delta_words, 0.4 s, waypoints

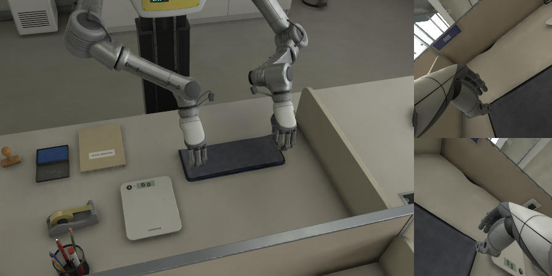R 4 1000 875, 0 100 0, 26 0 -97, 31, tips 15 27 134, 25 74 135, 6 74 135, -11 75 131. L 278 998 949, 0 100 0, -26 0 97, 30, tips 15 -27 134, 25 -73 135, 6 -74 136, -11 -74 131. Camera 1101, 3 72 69, 100 -4 0

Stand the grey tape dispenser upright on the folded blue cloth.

R left 76 up 31 near 39 tipnear 1 ccw 2 tipleft 4 open 28t497485500i500516500m500515500r500516500 L right 57 up 83 away 9 tipaway 0 open 1t500500500i500500500m500500500r500500500
